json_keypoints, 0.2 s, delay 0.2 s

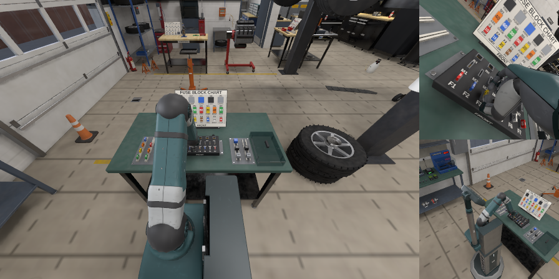R 44 -543 59, 0 0 -100, -6 -100 0, 6, tips 18 32 106, 19 61 108, 7 45 63. Base. Head -90 47. Camera -60 94 817, 0 -69 -73, -100 0 0
{"arm": {"points": [43.9, -543.6, 178.7, 44.5, -530.4, 58.7, 43.0, -556.6, 58.7], "thumb": [17.6, 31.6, 106.4], "index": [19.1, 61.0, 107.8], "middle": [6.5, 44.7, 62.9]}, "base": [0.0, 0.0, 0.000], "head": [-1.570, 0.814]}

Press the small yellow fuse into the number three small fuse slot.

{"arm": {"points": [43.0, -542.8, 169.7, 43.4, -532.4, 49.7, 42.2, -552.3, 49.7], "thumb": [18.5, 45.6, 99.4], "index": [21.0, 46.0, 99.8], "middle": [6.6, 44.7, 62.8]}}
